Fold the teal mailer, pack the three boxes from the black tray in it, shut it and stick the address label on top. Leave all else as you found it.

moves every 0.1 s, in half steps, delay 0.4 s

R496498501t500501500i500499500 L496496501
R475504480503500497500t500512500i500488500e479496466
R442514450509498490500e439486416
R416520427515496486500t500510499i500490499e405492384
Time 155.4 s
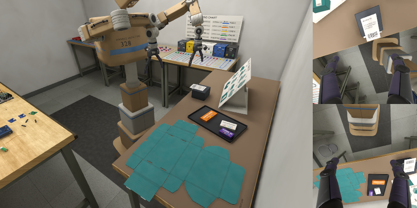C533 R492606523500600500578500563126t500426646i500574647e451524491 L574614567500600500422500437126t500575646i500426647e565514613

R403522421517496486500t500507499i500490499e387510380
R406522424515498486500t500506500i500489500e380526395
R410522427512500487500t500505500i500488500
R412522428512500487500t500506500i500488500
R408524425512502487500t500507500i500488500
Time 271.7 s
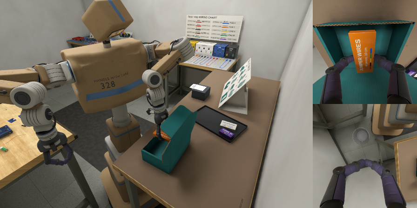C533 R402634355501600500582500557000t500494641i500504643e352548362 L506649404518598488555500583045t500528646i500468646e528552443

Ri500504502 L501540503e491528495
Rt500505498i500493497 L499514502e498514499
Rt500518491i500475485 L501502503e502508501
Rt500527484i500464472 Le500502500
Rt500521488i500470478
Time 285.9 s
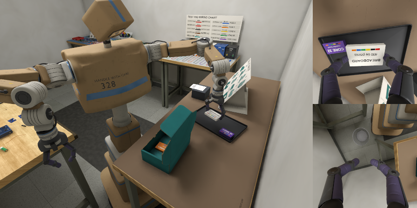C533 R402634355500600500582500557026t500478646i500521647e352548362 L580654452503600503448499585084t500553646i500453647e567564497

L390494509498554506500
L391490499498556506500
L400486479499556502500
L410482459499554497500e481476402
L421478437498552493500e469462385
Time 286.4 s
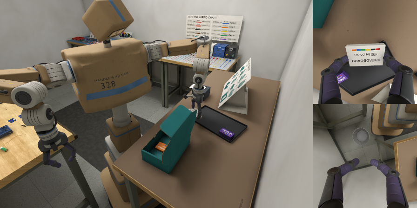C533 R402634355500600500582500557026t500478646i500521647e352548362 L552654456499600500492499600084t500553646i500453647e567563503

L430474421497548491500e456462381
L437476413495538490500e438458384
R499496504 L440482412495528490500e433462395
L444490411493518489500e430478404
L447496408492510491500e428492414
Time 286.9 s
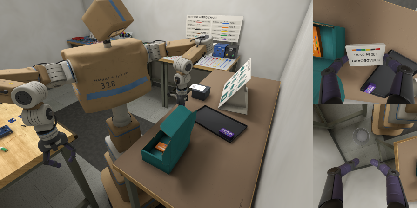C533 R402634355500600500582500557026t500478646i500521647e352548362 L528649444503600498543500590084t500553646i500453647e561556477

L448498406492504491500e425502420
L450500407492500491500
L450500407490500491500
L458500422492500491500
L476498457
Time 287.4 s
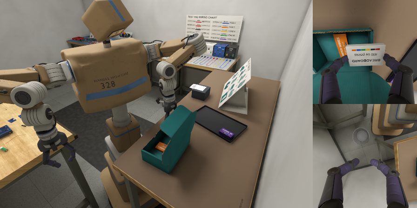C533 R402634355500600500582500557026t500478646i500521647e352548362 L515647422511599493556499583084t500553646i500453647e546551457

L493496489
hold
hold
hold
hold
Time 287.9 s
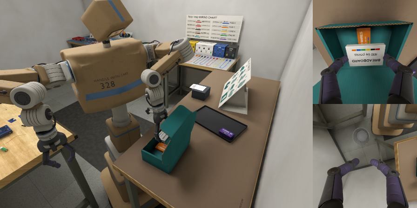C533 R402634355501600500582500557026t500478646i500521647e352548362 L505648404517598489556499583084t500553646i500453647e528553442

L504500501
L506500502
hold
hold
hold
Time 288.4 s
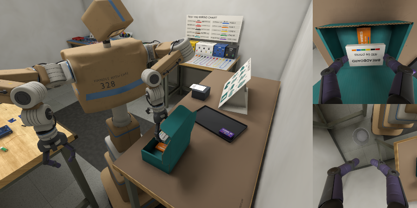C533 R402634355501600500582500557026t500478646i500521647e352548362 L505647404517598489556500583084t500553646i500453647e528553442

L504538499499500497500
L509578497497498497500
L511592497498498499500
L508580501499500502500e493558489
L504560501e494540492
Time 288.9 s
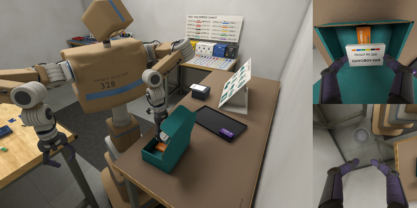C533 R402634355501600500582500557026t500478646i500521647e352548362 L506648404517598489556500583084t500553646i500453647e529553443

L501536503
L499514502
hold
hold
hold
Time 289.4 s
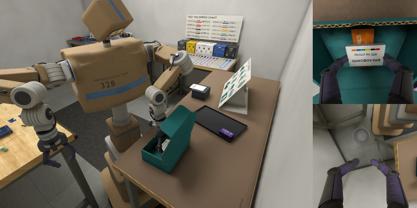C533 R402634355500600500582500557026t500478646i500521647e352548361 L508668402518598488555500583084t500553646i500453647e527567440

L501496504t500495500i500508500
L501494504t500501500i500501500
L501492504t500502500i500498500
L499486502t500504500i500496500
L496452505t500509500i500488500
L495414509t500513500i500484500
